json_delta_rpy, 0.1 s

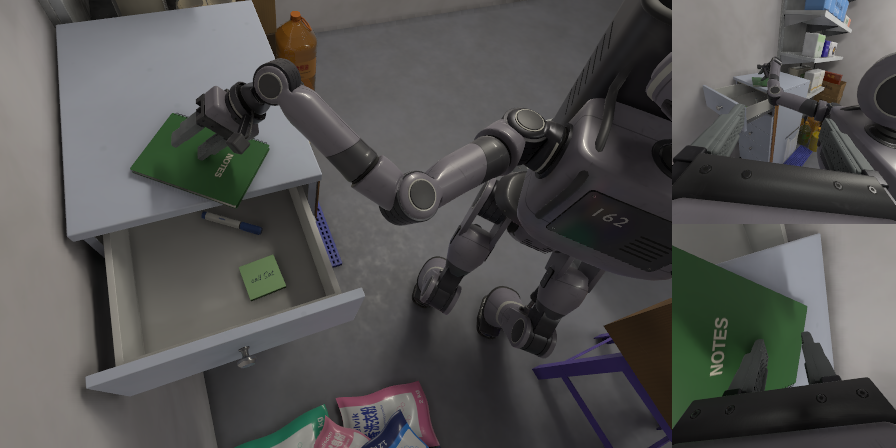R 382 -790 204, 44 -63 -64, 37 -52 77, 44. L 359 98 385, -16 -99 -7, -98 16 -6, 94. Camera 698 -406 767, -46 -13 -88, -43 90 9

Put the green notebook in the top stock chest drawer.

{"right": {"position": {"x": 13.7, "y": 0.0, "z": 0.4}, "grip": 0.48}}
